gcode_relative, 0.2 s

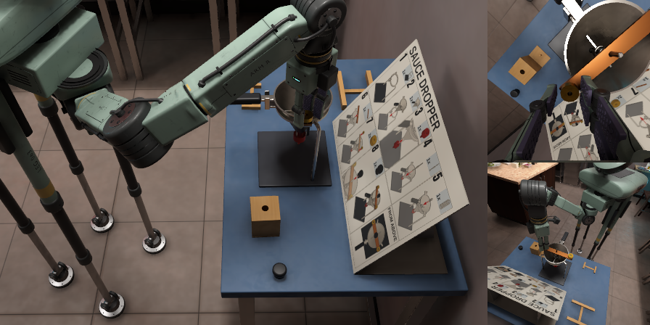R 721 85 1121, -1 0 -100, 28 96 0, 33. Base. Camera 934 -579 1859, -29 54 -79, 90 44 -3

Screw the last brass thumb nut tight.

G91 G1 X0.0 Y0.0 Z0.0 A0.0 B0.0 C23.7 S33.2
